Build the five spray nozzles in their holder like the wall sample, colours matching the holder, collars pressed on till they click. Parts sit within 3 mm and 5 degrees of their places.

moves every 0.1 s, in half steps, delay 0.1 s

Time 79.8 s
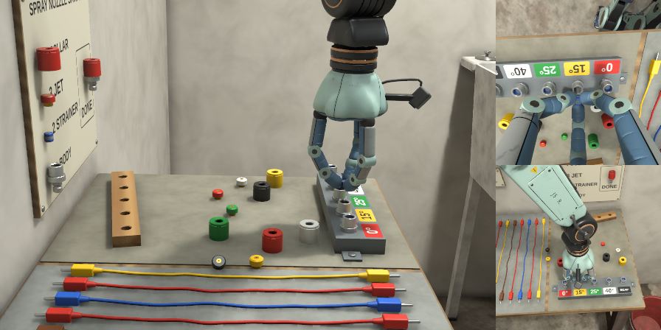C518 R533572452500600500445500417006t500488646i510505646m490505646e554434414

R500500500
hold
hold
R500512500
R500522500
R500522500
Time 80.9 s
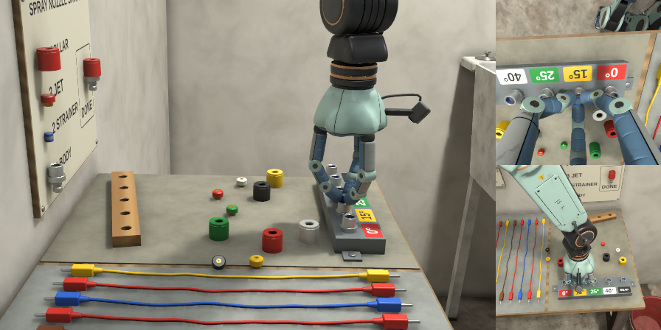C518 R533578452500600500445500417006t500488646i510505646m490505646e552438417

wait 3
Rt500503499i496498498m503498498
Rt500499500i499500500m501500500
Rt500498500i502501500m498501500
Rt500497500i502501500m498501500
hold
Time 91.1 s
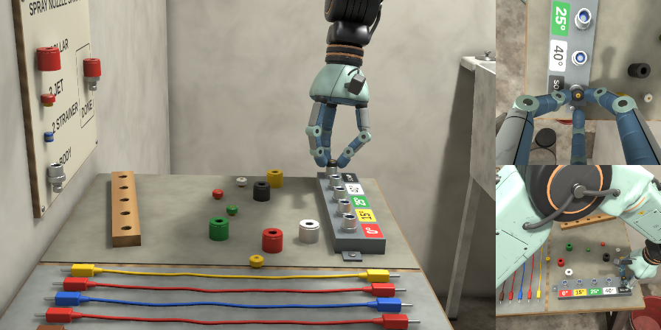C518 R534579492488596473409500541022t500482646i515508648m481511646e558460447

Rt500498500i502501500m498501500
Rt500496500i504502500m496502500
Ri504501500m499501500
Ri506503500m501500500
Rt500498500i504503499m501499500
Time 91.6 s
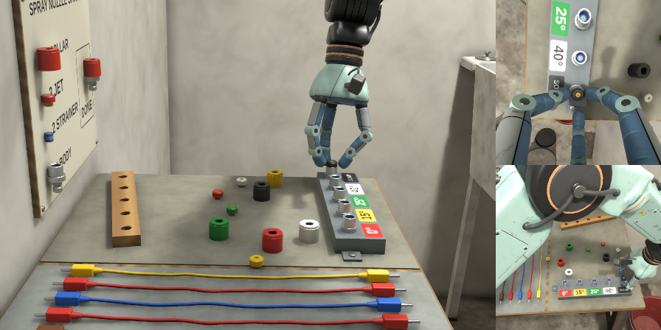C518 R534579492488596473409500541029t500478646i518510648m479513646e558460447

hold
Ri501501499
hold
hold
R500488500t500502500i497498499m502499500
R496476499502500500500t500505498i492496497m506496498
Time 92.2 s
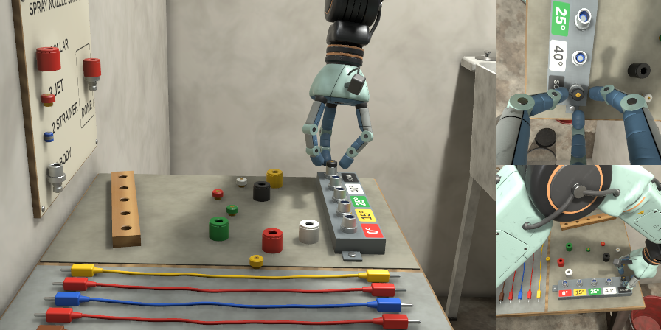C518 R534578492488596473409500541032t500477646i521512647m480512646e558460447

R478466500507502497500t500501499i497499499m502499499
R458464498513502494500t500499501i501501501m499500501
R433486499516502493500
R415514498516502493500i502501501m498501501
R405528498516502493500
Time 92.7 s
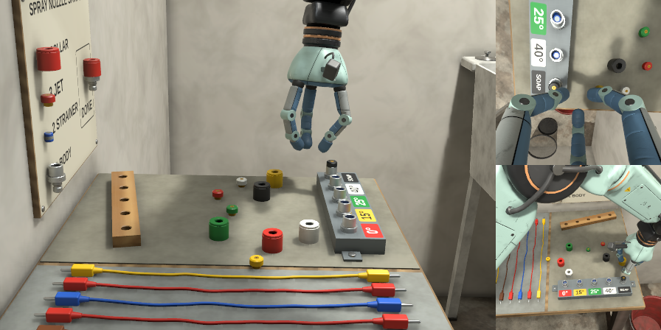C518 R523572492492598483409500543028t500478647i519511646m481511647e554455441

R407530498516502493500
R417530498516502493500
R429528499516502493500
R449524498513500494500
R471518501509500498500
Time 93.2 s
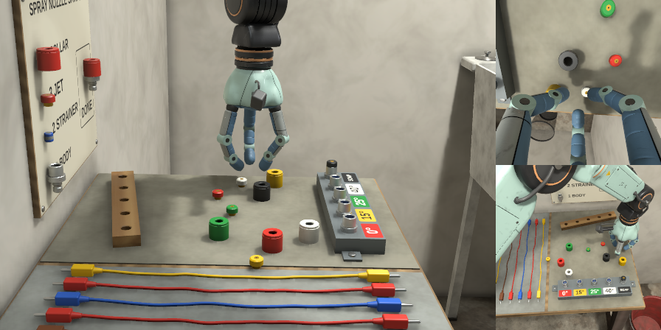C518 R500580492499600497410501544029t500478647i519512646m480511646e540463438

R488508500
R498502500502500500500
hold
hold
hold
R500516500t500506500i496497500m504498500
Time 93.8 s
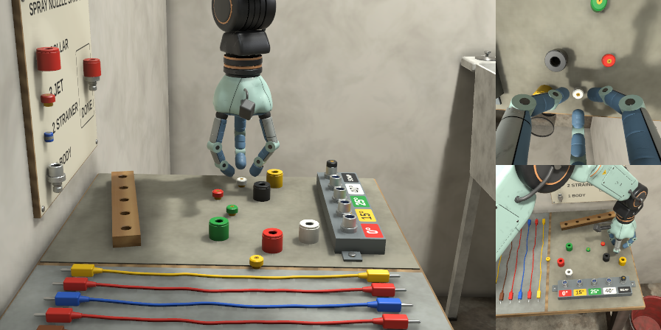C518 R498582492500600500410500544029t500478647i519511646m480511646e537465437

R500530500
R500528500t500506500i496497500m504498500
R500516500t500506500i496498500m504498500
Rt500506500i496498500m504498500
Rt500506500i496498500m504498500
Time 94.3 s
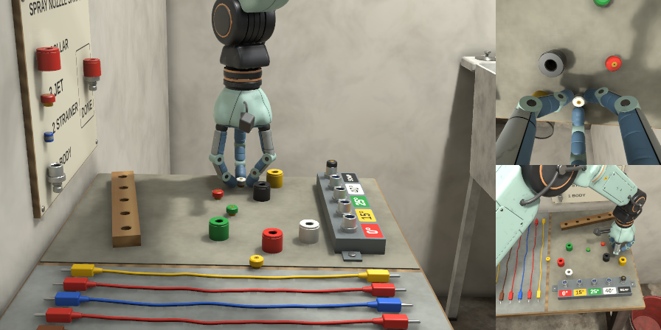C518 R498587492500600500410500544016t500486647i514508647m485509647e536468438

Rt500502499i498499499m502499499
R500500500t500504497i494496496m506496496
R502490498500498500500t500507496i491494495m509494495
R507478497500494500500
R527466489500490500500i492495496m508496496
